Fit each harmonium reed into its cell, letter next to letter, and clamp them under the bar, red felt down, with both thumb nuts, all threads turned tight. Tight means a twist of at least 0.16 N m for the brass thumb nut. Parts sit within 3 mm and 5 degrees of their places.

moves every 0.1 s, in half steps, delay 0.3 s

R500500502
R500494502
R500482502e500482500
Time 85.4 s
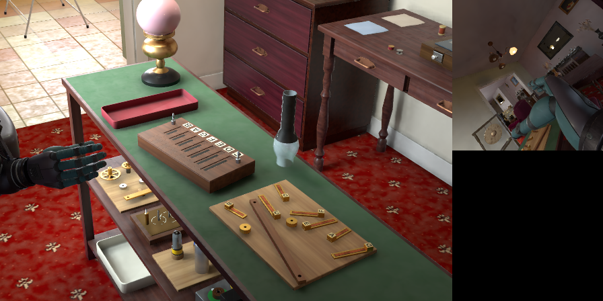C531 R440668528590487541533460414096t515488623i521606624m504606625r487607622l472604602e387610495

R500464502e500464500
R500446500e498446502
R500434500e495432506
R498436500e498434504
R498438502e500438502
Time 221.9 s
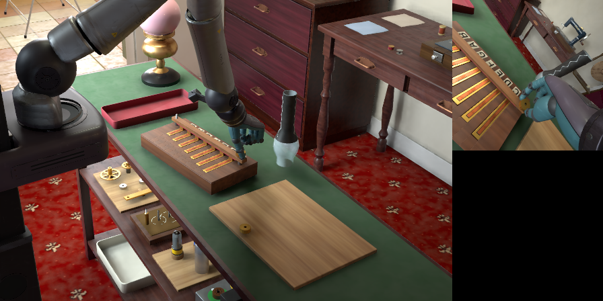C531 R517718612501600500557500582002t502534624i528557625m506544573r490541565l479540559e488584561

Rt512509497i493492496
Rt511511497
Rt510512497i496490497
Rt504499500i497502500
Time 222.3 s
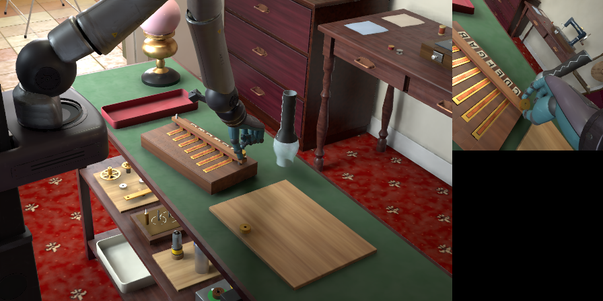C531 R517718612500600500557500582008t507530624i522561625m506544573r490541565l479540559e488584561

Rt503496500i499505500
Rt501495500i500506500
Rt497496500i503504500
Rt490500500i509500500
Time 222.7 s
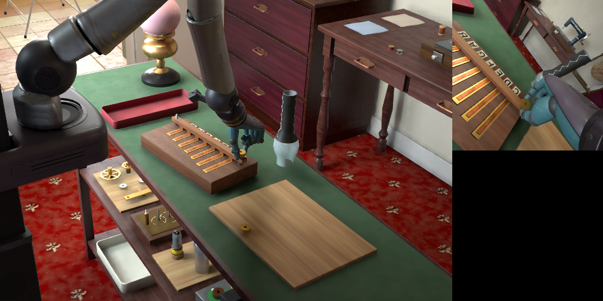C531 R517718612501600500557500582013t514527624i515565625m506544573r490541565l479540559e488584561

Rt486505500i514495500
Rt486508500i514492500
Rt493509499i507492499
Rt502511499i499490498
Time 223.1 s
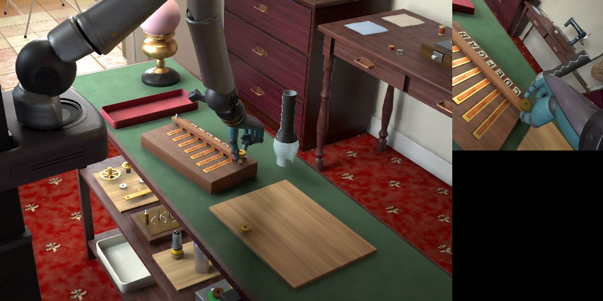C531 R517718612500600500557500582017t508524625i521568625m506544573r490541565l479540559e488584561

Rt508512499i493488497
Rt510512499i493488497
Rt510507500i494492498
Rt511506499
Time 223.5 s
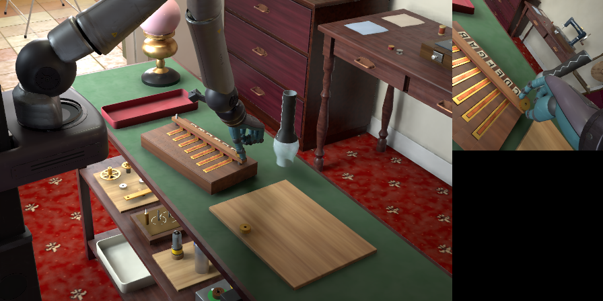C531 R517718612500600500557500582002t500534624i530558624m506544573r490541565l479540559e488584561

Rt511506498i494493496
Rt512507498i494492496
Rt513508497i494492496
Rt512509497i494491496
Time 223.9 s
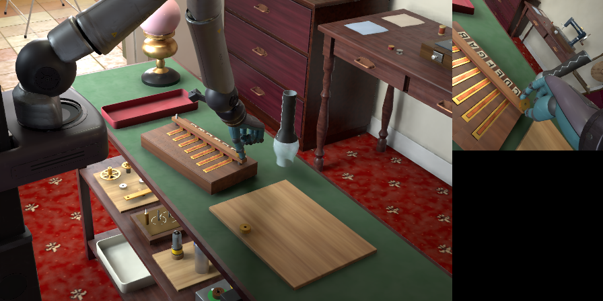C531 R517718612501600500557500582003t502533624i527559625m506544573r490541565l479540559e488584561

Rt511511496i495490496
Ri496490496
Rt507512497i498489497
Rt502497500i498504500
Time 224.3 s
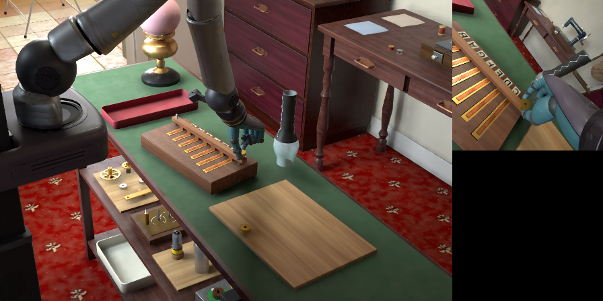C531 R517718612501600500557500582009t511529624i519563625m506544573r490541565l479540559e488584561

Rt500494500i499506500
Rt498494500i501506500
Rt493497500i507502500
Rt487503500i512497500
